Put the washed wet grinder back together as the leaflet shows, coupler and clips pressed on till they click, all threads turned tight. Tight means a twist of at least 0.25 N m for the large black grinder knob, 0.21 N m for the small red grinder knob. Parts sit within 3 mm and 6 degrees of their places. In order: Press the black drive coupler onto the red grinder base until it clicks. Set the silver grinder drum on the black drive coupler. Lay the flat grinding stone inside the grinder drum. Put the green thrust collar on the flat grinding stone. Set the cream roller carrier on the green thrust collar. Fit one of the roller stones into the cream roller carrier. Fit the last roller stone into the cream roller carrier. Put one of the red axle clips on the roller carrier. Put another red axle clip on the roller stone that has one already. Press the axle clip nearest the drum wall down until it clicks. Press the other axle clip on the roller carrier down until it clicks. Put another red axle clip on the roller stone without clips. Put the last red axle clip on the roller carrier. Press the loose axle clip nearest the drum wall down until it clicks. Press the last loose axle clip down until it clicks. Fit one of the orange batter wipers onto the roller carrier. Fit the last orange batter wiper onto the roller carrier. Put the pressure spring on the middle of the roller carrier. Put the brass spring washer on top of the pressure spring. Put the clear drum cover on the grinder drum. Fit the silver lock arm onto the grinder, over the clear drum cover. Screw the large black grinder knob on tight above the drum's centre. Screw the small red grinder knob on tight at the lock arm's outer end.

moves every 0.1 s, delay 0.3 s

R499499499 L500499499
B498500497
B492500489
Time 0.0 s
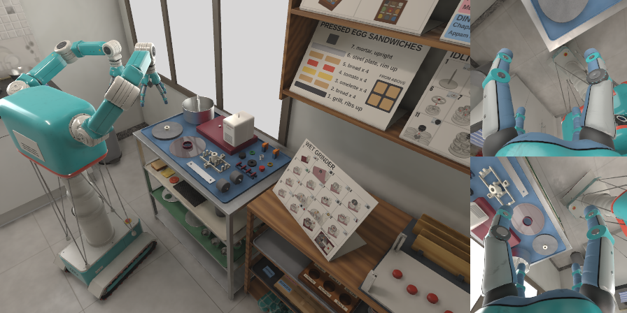C539 R407665560499600500415499552126t500427623i572500623m500572623r428500623e401622489 L343686630500600500586500448126t500573623i573500623m500427623r427500623e275643649

B485500477
B478500465
R499498496 B471500454
B465499442
L500499499 B459499431
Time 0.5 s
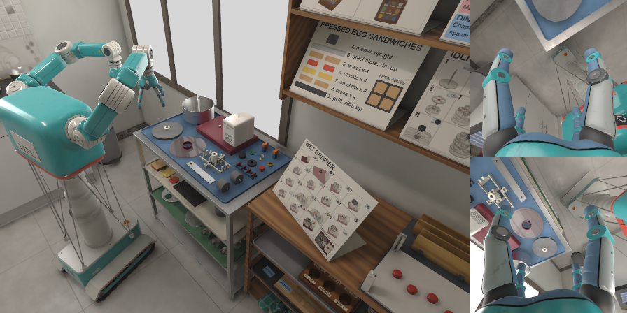C539 R404665550499600500418499557126t500427623i572500623m500572623r428500623e394622478 L344686622500600500583500444126t500573623i573500623m500427623r427500623e276643644

R499498499 B455498420
R499498498 L500498498 B451498410
B449498401
R500499499 B447498394
B448496392
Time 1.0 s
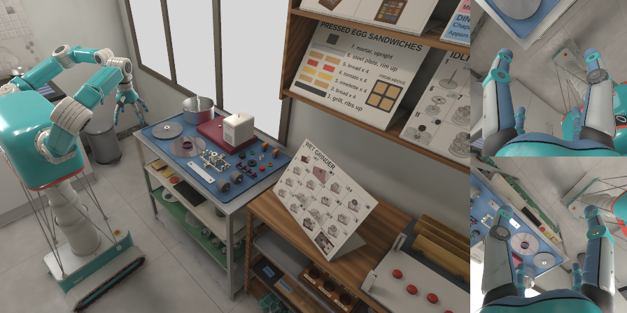C539 R390665515499600500428499569126t500427623i572500623m500572623r428500623e373622451 L343686597500600500572500431126t500573623i573500623m500427623r427500623e280643632

B449495395
B451494397
B455493401
B459492407
B465490415
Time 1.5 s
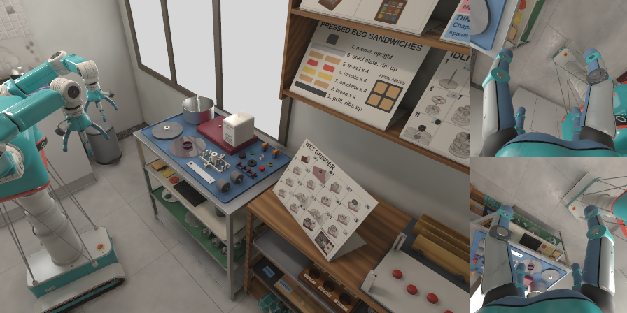C539 R357665463499600501452499588126t500427623i572500623m500572623r428500623e317623404 L337685556500600500549500413126t500573623i573500623m500427623r427500623e286643606

B472489424
B479488434
B487488445
R501499502 L500499501 B495487457
B503486471
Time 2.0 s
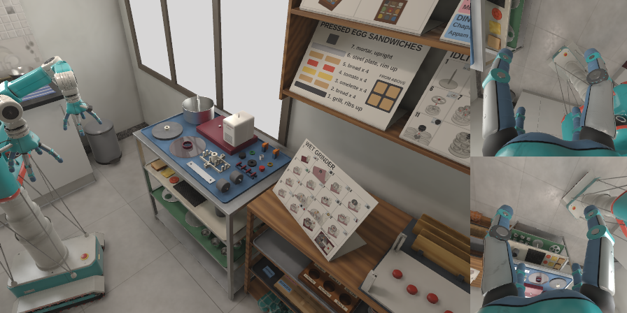C539 R330665437499600501469499595126t500427623i572500623m500572623r428500623e280623387 L327685532500600500532500405126t500573623i573500623m500427623r427500623e287643590

L501500502 B512486479
B522485482
R502500501 L501499501 B531485487
B540485481
R501499500 L501499500 B547485472
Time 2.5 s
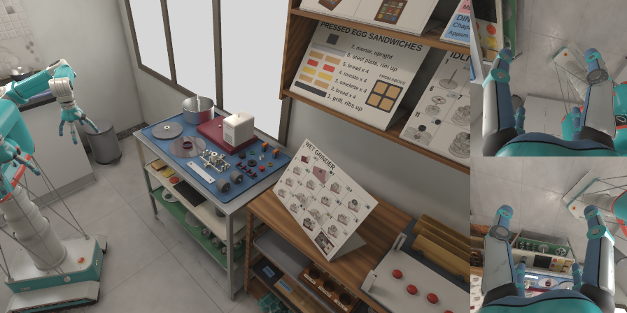C539 R322665426500600501481499598126t500427623i572500623m500572623r428500623e266622382 L331685519500600500519500402126t500573623i573500623m500427623r427500623e297643583

B554484464
B561483458
B566483452
R500499500 B570482446
L500499499 B572481444
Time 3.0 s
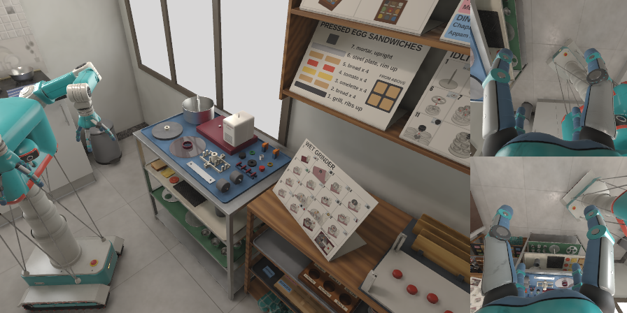C539 R333665413500600501500499600126t500427623i572500623m500572623r428500623e270622381 L360685503500600500501500400126t500573623i573500623m500427623r427500623e340643572

B573480445
B572478445
L499499500 B571477447
B567476451
B563475456
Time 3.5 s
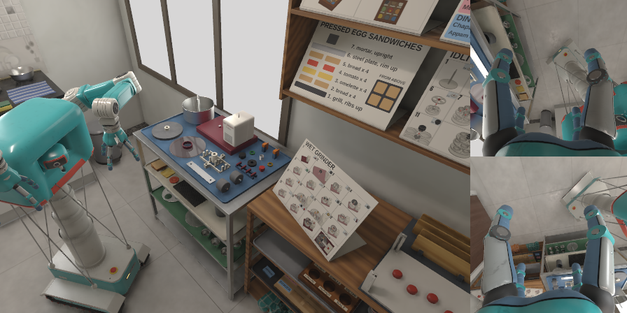C539 R344665393500600501527499596126t500427623i572500623m500572623r428500623e273622379 L394685472500600500473500404126t500573623i573500623m500427623r427500623e393643543

B557473463
B550472470
R499499500 B543471477
B535470485
B526469495
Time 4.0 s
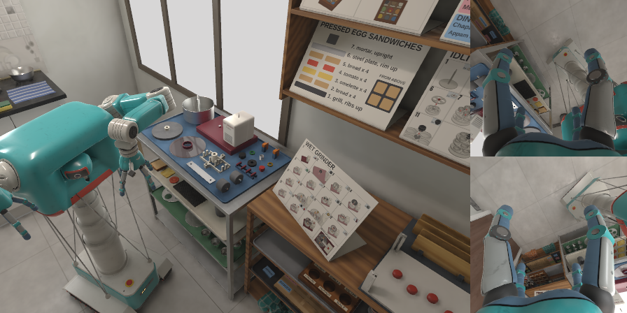C539 R349665373500600501549499587126t500427623i572500623m500572623r428500623e277622377 L416686439500600500451500413126t500573623i573500623m500427623r427500623e432643509

B516468505
B506468514
R498498502
L500498502
hold
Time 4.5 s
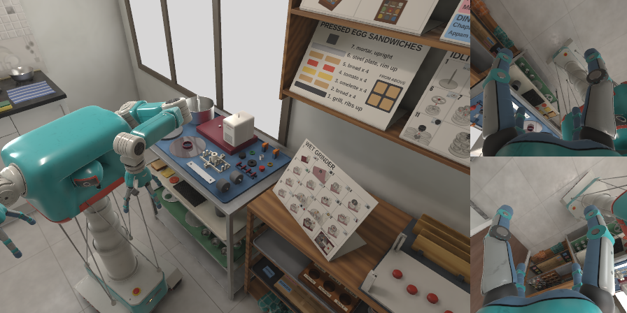C539 R352665365500600501556499583126t500427623i572500623m500572623r428500623e280622375 L424686426500600500445500417126t500573623i573500623m500427623r427500623e445643494

R498499500 L499499500
hold
hold
hold
hold
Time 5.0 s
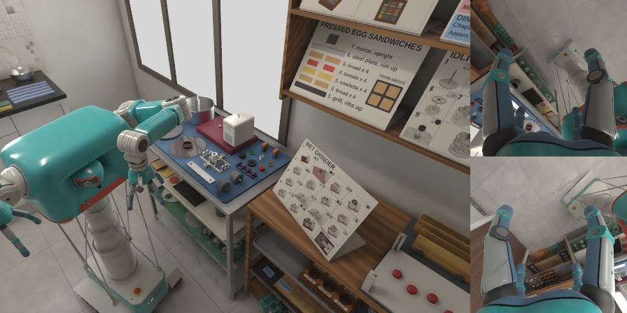C539 R355665366500600501554499584126t500427623i572500623m500572623r428500623e284622373 L425686428500600500447500415126t500573623i573500623m500427623r427500623e445643497

hold
R499499501 B500500500
R500504500e500498508 L500504500e501508499
R503513499e501498517 L502513499e503519498
R496518501500501500500e499504519 L497519500e503527496
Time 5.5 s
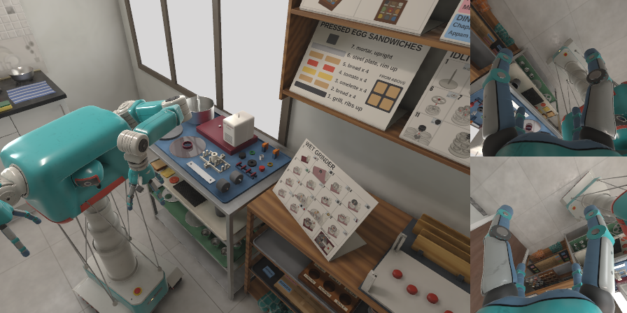C539 R355665366500600501554499584126t500427623i572500623m500572623r428500623e284622373 L426685428500600500447500415126t500573623i573500623m500427623r427500623e445643497

R493519502e499508517 L494518500500501500500e502527496
R498518500500500500500e502509517 L499518500e503525497
R502512500e504504517 L502512500500500500500e503518499
Re503498513 Le502508500
L497497502
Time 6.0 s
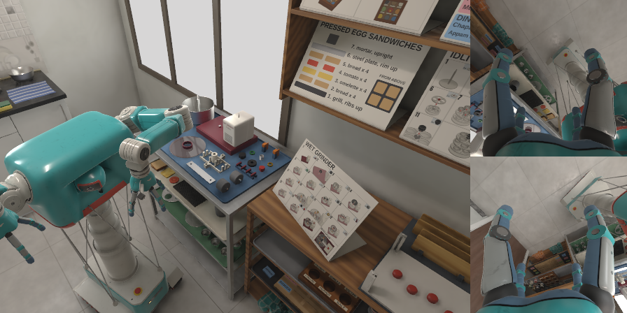C539 R355674366500600501554499584126t500427623i572500623m500572623r428500623e284624380 L425694428499600500447500415126t500573623i573500623m500427623r427500623e446653496

R499498501 L498498502
R501500499500499500500 L501501501500499500500
hold
R499499501 L503500505500498500500t500493500i493500500m500507500r507500500
L511501516500492500500t500488500i488500500m500512500r512500500
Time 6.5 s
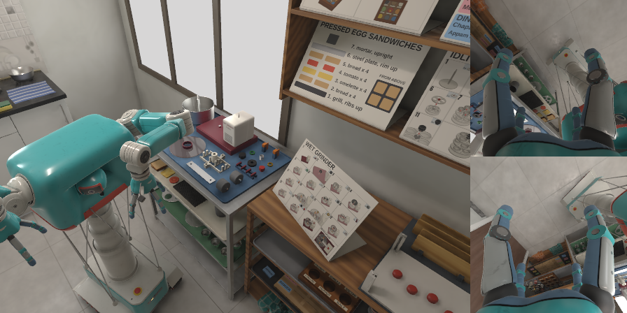C539 R355676366500600501554499584126t500427623i572500623m500572623r428500623e285624386 L425696428500600500447500415126t500573623i573500623m500427623r427500623e447657495

L522505529500485500500t500489500i489500500m500511500r511500500
L531511541500480500500t500491500i489500500m500511500r511500500
L535516547500478500500t500494500i489500500m500511500r511500500
L536517548500477500500t500495500i489500500m500511500r511500500
L536518548500477500500t500495500i489500500m500511500r511500500
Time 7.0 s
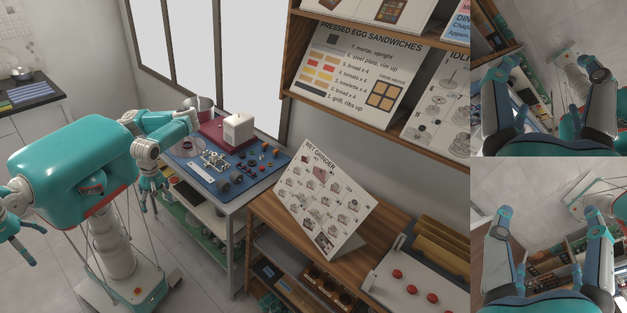C539 R355676366500600501553499585126t500427623i572500623m500572623r428500623e285624385 L434699440500600500465500406106t500560623i560500623m500440623r440500623e454659508

L536518548500477500500t500494500i489500500m500511500r511500500
L536518548501478500500t500492500i490500500m500510500r510500500
L536518548501478500500t500492500i495500500m500505500r505500500
L537518548500478500500t500491500i497500500m500503500r503500500
L537518549500477500500t500499499i497500499m500503499r503500499
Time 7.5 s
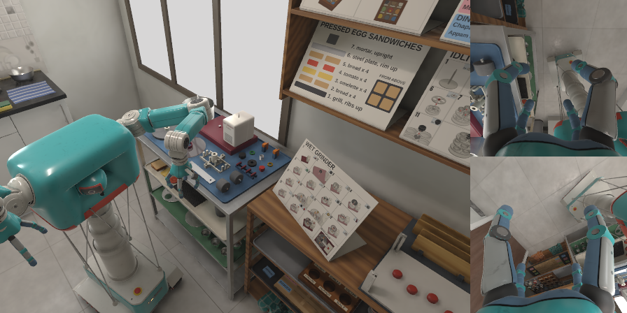C539 R355676366500600501553499585126t500427623i572500623m500572623r428500623e285624385 L454710466500600500507500400080t500550624i543500624m500457624r457500624e462665537

L536518548500477500500t500492498i482500496m500518496r518500496
L536518548500478500500t500498500i498500500m500502500r502500500
L536518548500478500500t500497501i503500501m500497501r497500501
L537518548500478500500e487502533
L537518547500478500500t500499500e487500528
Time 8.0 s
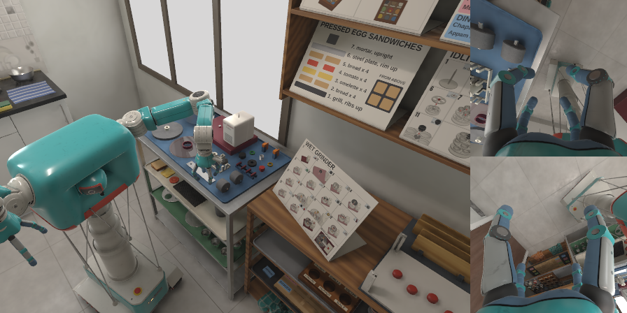C539 R355676366500600501553499585126t500427623i572500623m500572623r428500623e285624385 L474720492500600500547500412058t500540622i532500622m500468622r468500622e459670563

L536518547500477500500i502500500m500498500r498500500
L536518548500477499500
L537518549501478499500
L537518548501478500500
R500499500 L537519548500477500500
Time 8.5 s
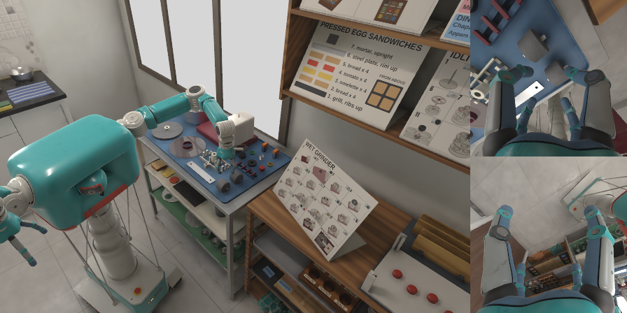C539 R355676366500600501553499585126t500427623i572500623m500572623r428500623e285624385 L493731518500600499579500439066t500540623i539500623m500461623r461500623e452671577

L536519548500477500500
L536519547500478499500
L533519543500479499500
L526517535500482499500
L517513523500488500500
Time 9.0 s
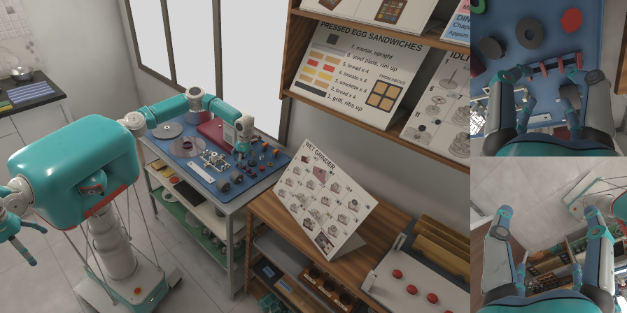C539 R355676366500600501553499585126t500427623i572500623m500572623r428500623e285624385 L511740542499600500596501473066t500540623i540500623m500461623r460500623e451675580

L508506511500494500500
hold
L500498500501500499500
hold
hold
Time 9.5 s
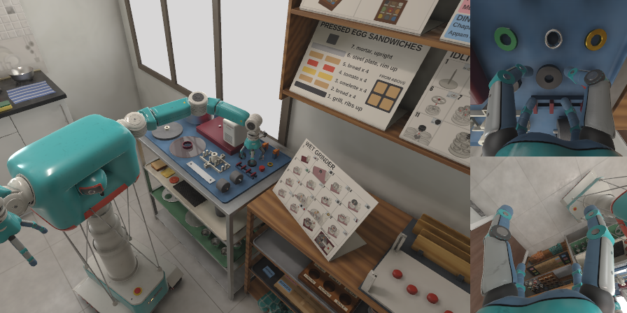C539 R355676366500600501553499585126t500427623i572500623m500572623r428500623e285624385 L521748555499600500600501497066t500540623i540500623m500461623r460500623e454681577

hold
L499498500
L499497500
hold
hold
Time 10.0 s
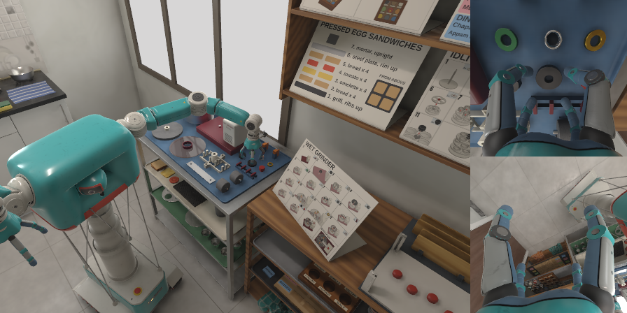C539 R355676366500600501553499585126t500427623i572500623m500572623r428500623e285624385 L521747555500600500600500496066t500540623i540500623m500460623r460500623e454681577

hold
L500504501499501500500
L501510501
L501513501
L500512500
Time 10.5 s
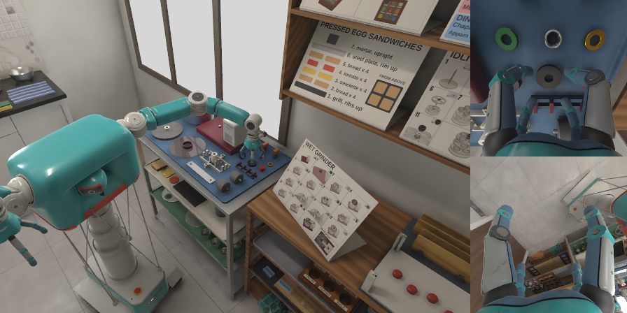C539 R355676366500600501553499585126t500427623i572500623m500572623r428500623e285624385 L521747555500600500600500496066t500540623i540500623m500460623r460500623e454680577

L499510500
L499508500
hold
hold
hold
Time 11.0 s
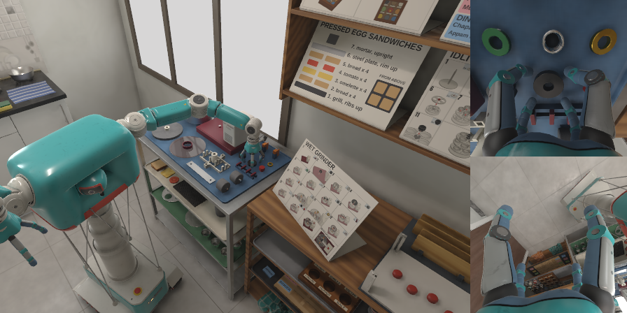C539 R355676366500600501553499585126t500427623i572500623m500572623r428500623e285624385 L521754555500600500600500495066t500540623i540500623m500461623r460500623e454683577

Lt500495500i495500500m500505500r505500500
L500499501
Lt500495500i495500500m500505500r505500500
Lt500495500i494500500m500506500r506500500
Lt500495500i494500500m500506500r506500500
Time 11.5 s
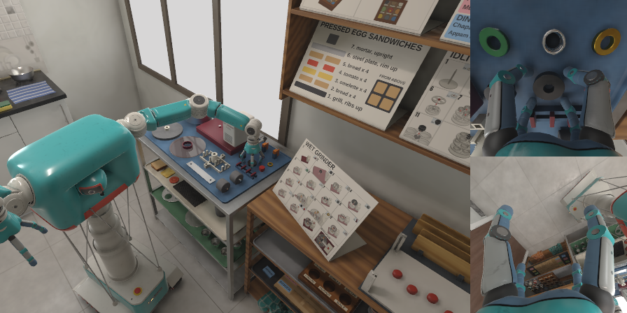C539 R355676366500600501553499585126t500427623i572500623m500572623r428500623e285624385 L521755555500600500600500495060t500536623i537500623m500463623r463500623e454684577

Lt500495500i494500500m500506500r506500500
Lt500495500i494500500m500506500r506500500
Lt500499499i498500499m500502499r502500499
Lt500491497i486500495m500514495r514500495
Lt500482492i474500488m500526488r526500488
